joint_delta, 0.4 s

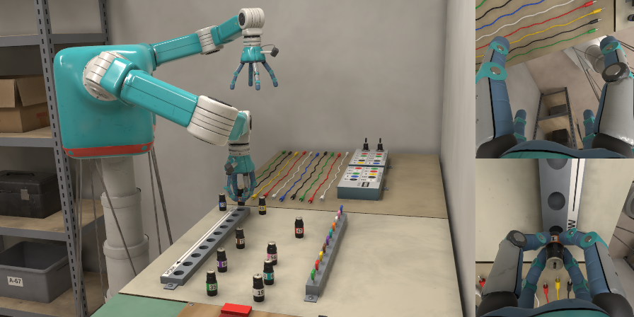R joints 56 51 -74 117 67 -82 -32, 358 -200 55, -1 -1 -100, -32 95 0, 17, tips 0 -16 122, 15 0 122, 0 15 122, -15 0 122. L joints 94 41 -64 90 -80 101 -19, 459 108 342, 0 0 -100, 0 -100 0, 126, tips 0 73 123, 73 0 123, 0 -73 123, -73 0 123. Torso joints 516. Base. Camera 185 -1582 498, 12 97 -23, 99 -13 -5

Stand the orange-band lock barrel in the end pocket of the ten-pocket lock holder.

R492491484486483516453485t500508496i485500492m500486493r514500493 B500500500
